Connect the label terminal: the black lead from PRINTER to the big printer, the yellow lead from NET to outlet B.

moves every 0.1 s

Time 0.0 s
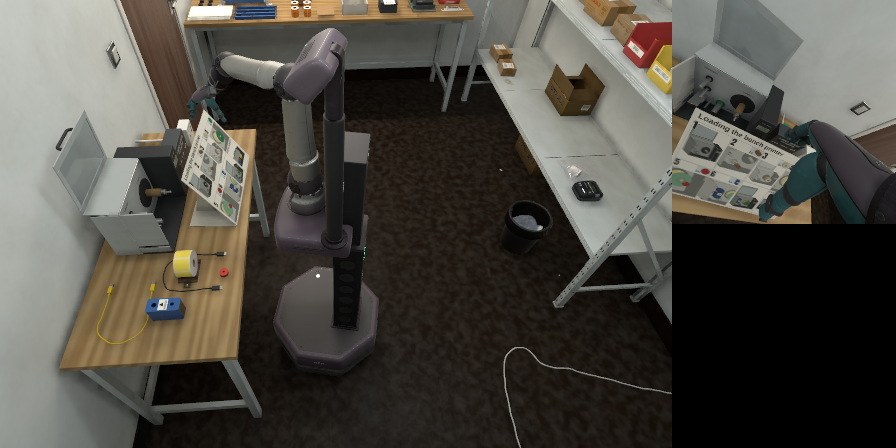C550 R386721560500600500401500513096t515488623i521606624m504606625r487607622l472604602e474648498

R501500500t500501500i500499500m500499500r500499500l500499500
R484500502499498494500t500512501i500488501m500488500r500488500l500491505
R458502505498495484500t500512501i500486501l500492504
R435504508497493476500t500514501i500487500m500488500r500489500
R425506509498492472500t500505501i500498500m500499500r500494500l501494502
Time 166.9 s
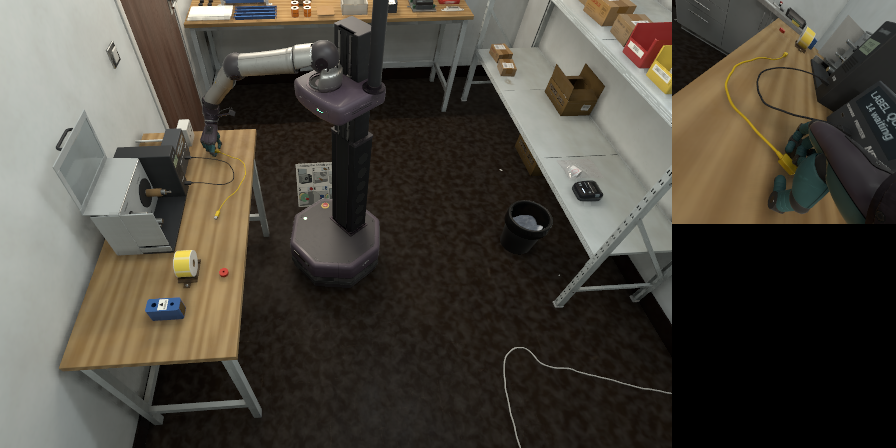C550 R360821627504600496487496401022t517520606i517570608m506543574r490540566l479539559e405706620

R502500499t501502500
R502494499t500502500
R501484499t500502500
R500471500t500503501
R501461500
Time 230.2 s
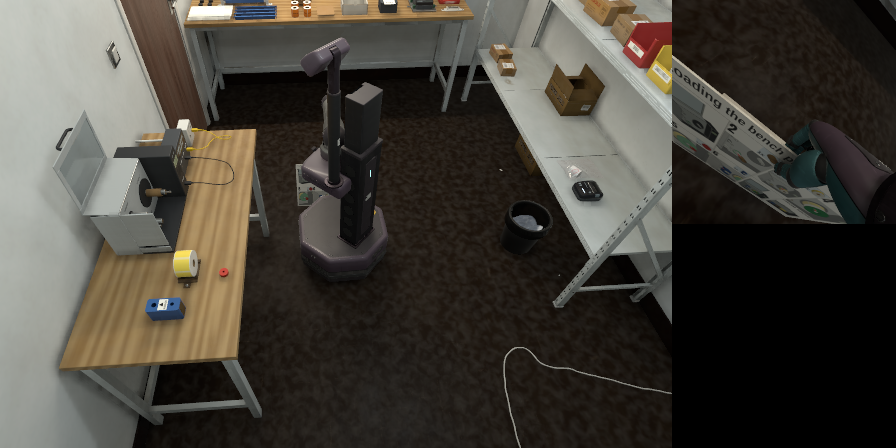C550 R488963751503592461492539592000t516542624i521554625m505554625r488553622l473552609e494820727

R501483474511500500500
R502479475511500500500
R502466480508500500500t504535480i498478489r500495497
R502455486506500500500
R501461493
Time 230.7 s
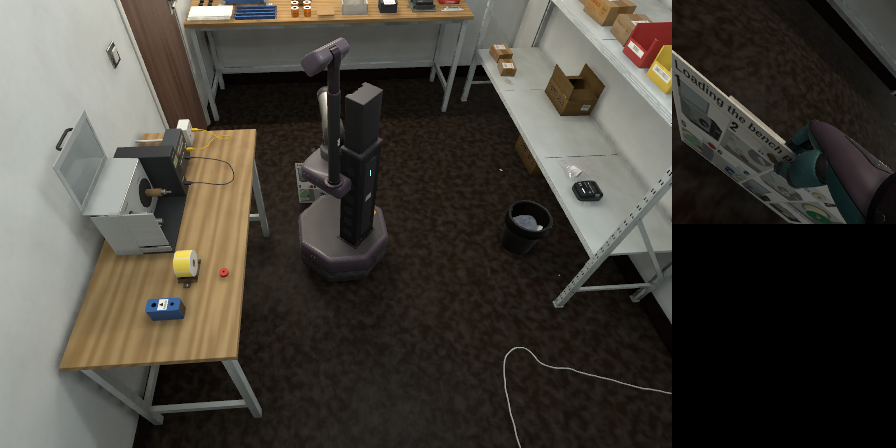C550 R488951743502596474492526596000t517542624i522554626m505553624r488551620l473551608e488809727

R500477496
R500492498
hold
hold
Rr501497499
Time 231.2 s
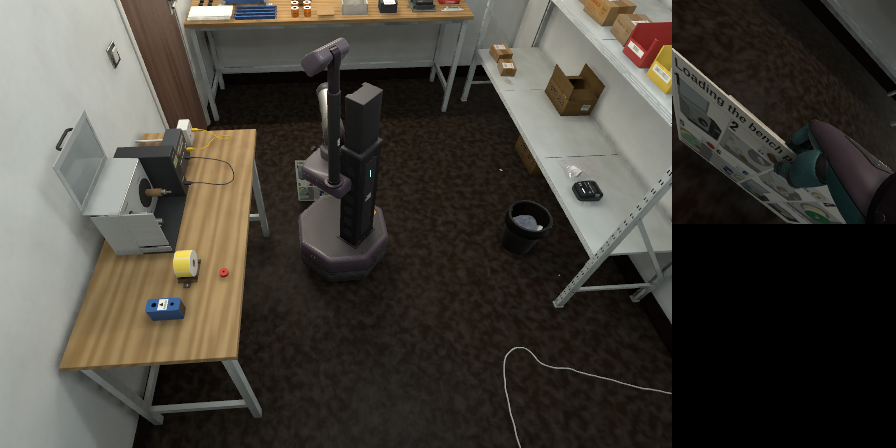C550 R488948742502597474492526596000t517542624i522554626m505553624r488551620l473551608e488803727

R500497500
R500492500e499493500
R500484500e499485500
R500475500e498476500
R500468500e499469500
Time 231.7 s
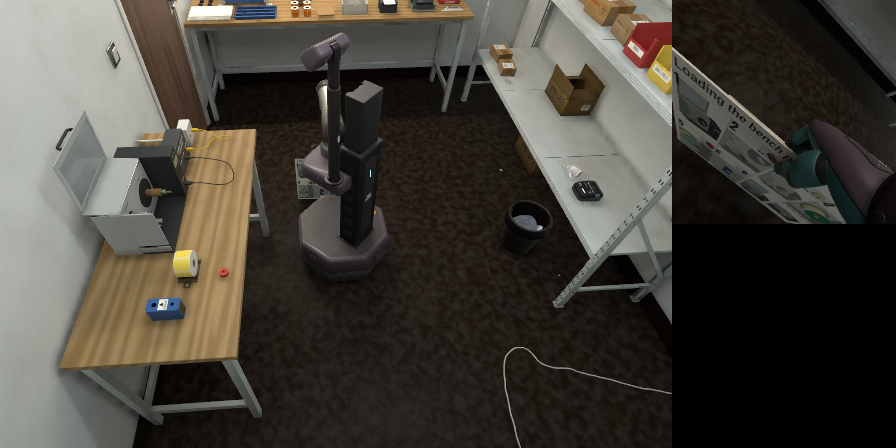C550 R488943743502597474492526596000t517542624i522554626m505553624r488552621l473551608e488799727

R500462499e499462500
R500462499e500463500
R500465499e500466500
R500467500t502535481r500496498l501499500e500468500
R500469500e500470500
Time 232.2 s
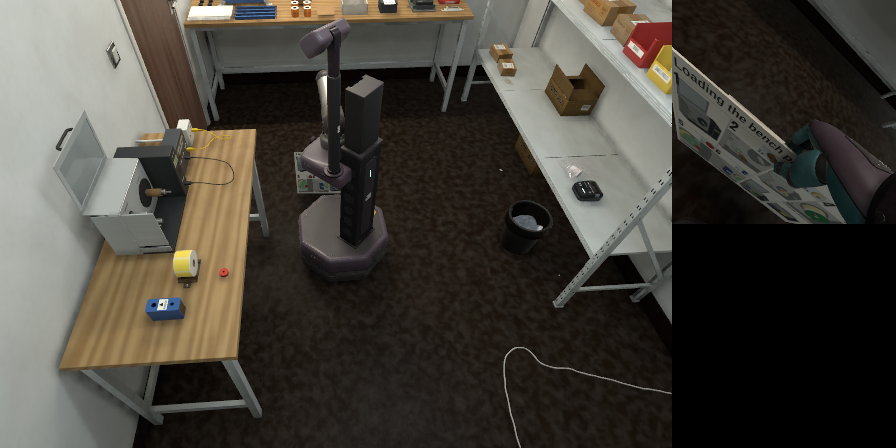C550 R488928742502597474492526596000t517542624i522554626m505553624r488552621l474550609e487785727

R500469500e500470500
R500471500e500472500
R500475500e499476500
R500483500i497477488m500492496l501499499e499483500
hold
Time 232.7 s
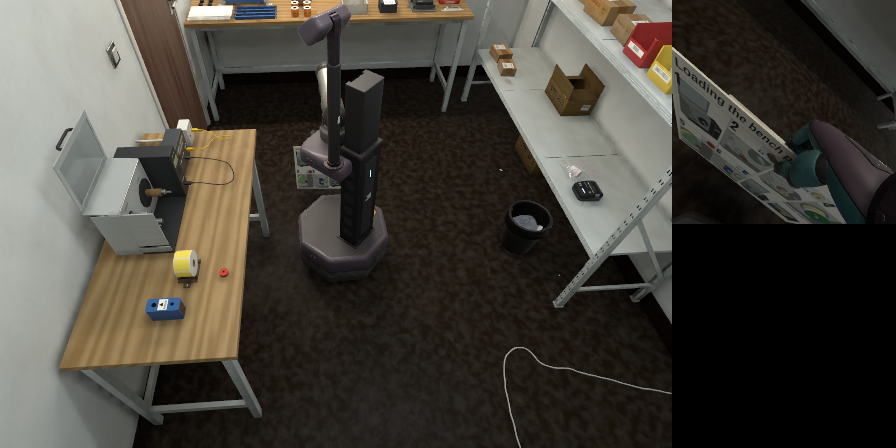C550 R488919743502596474492526596000t517542624i521554626m505553624r488551621l474550608e487774727

Re499496500
Rt502534481l500501500
Ri499476488l498502501
hold
hold
